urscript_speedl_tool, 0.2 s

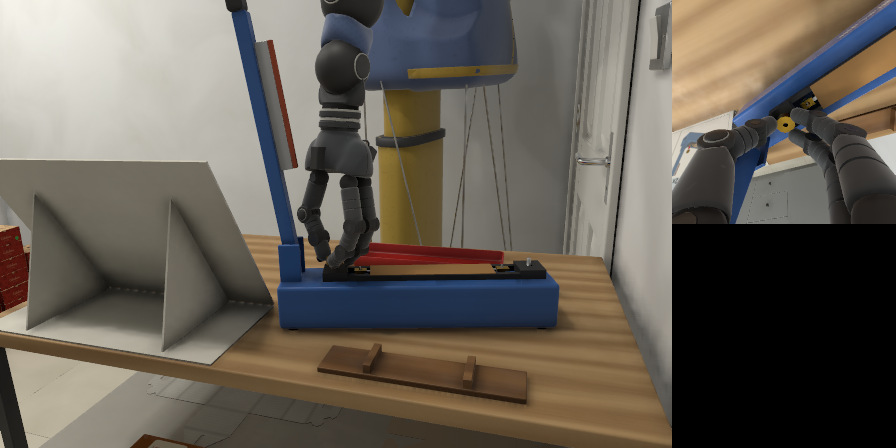R -14 245 738, -9 99 -10, 73 0 -69, 15, tips 0 -20 177, 15 18 179, -15 17 178. Base. Camera 356, -1 27 96, 100 4 0

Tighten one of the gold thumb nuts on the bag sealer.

speedl(in_tool([0.002, -0.002, 0.004, 0.06, 0.00, 0.25]), a=5)
rq_move(254)
set_thumb([0.000, 0.023, 0.001])
set_index([0.000, 0.009, -0.002])
set_middle([0.000, 0.005, -0.004])
set_base([0.000, 0.000, 0.00])
